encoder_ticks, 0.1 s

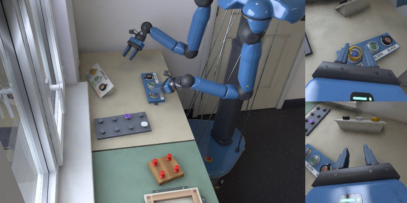R joints 41 -1 118 47 -89 126, 493 -355 118, 72 34 -60, 42 -91 0, 45. L joints -28 -14 118 22 -50 155, 441 -51 69, 57 -63 -53, -74 -67 0, 43. Torso joints 641. Base. Camera 1112 1255 1238, -34 -67 -65, -91 42 4
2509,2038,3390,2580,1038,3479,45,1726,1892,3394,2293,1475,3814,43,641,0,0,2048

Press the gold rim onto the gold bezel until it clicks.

2509,2038,3390,2580,1038,3479,45,1728,1888,3368,2306,1503,3796,33,641,0,0,2048
